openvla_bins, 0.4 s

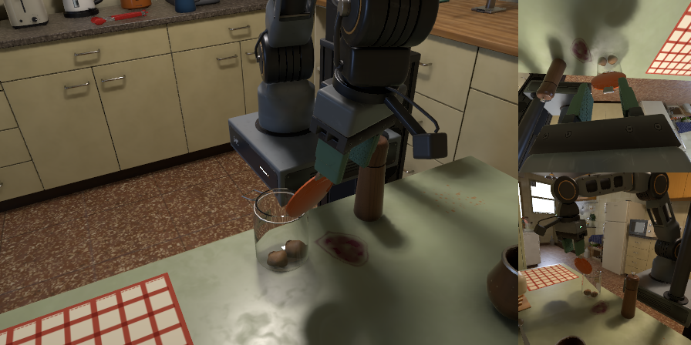R 106 -15 511, -8 75 66, -76 39 -53, 43. Camera 506, -6 -85 -53

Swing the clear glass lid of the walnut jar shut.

127 139 136 128 129 129 115
